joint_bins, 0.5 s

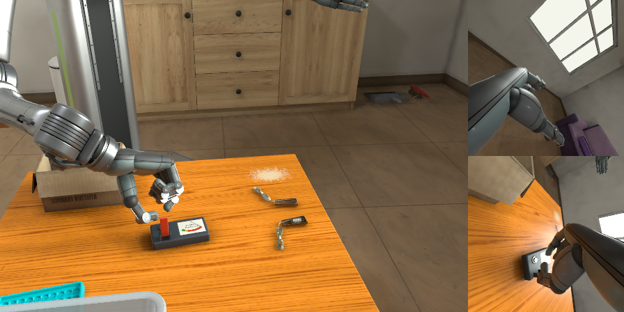R joints 11 31 81 72 -71 -110, 604 -393 50, 50 1 -87, -4 100 -1, 8, tips 21 37 129, 21 74 130, 8 52 88, -11 48 78, -25 46 71. L joints -18 56 120 -12 -15 157, 547 471 355, 74 -67 -6, -67 -74 8, 114, tips 18 13 147, 25 -124 148, 5 -124 149, -15 -125 145, -33 -123 122. Torso joints 663. Camera 1116 -834 546, -54 69 -48, 79 61 -1

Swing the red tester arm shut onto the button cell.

158 126 119 77 107 177 18 128 128 128 128 128 128 128 128 128 128 128 128 128 128 128 128 128 128 129 128 127 255 128 128 128 128 128 128 128 128 128 128 128 128 128 128 128 128
